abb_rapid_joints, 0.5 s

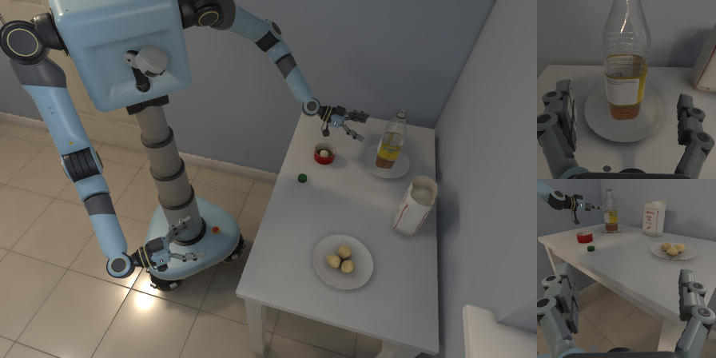R joints 25 1 40 91 -87 -116, 481 -19 158, 5 100 -1, 100 -5 2, 104. L joints -30 51 79 118 38 -47, 338 732 165, 70 68 -23, 69 -72 -1, 104. Torso joints 568. Camera 1064 -95 1075, -57 31 -76, 48 88 0
T_ROB_R: MoveAbsJ [25.3,0.6,40.1,91.2,-87.4,-116.4], vmax, fine, tool0;
T_ROB_R: g_MoveTo 104.0;
T_ROB_L: MoveAbsJ [-29.5,51.0,79.3,118.1,38.0,-47.1], vmax, fine, tool0;
T_ROB_L: g_MoveTo 103.7;
Set_torso [568.1];

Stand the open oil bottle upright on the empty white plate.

Stop;
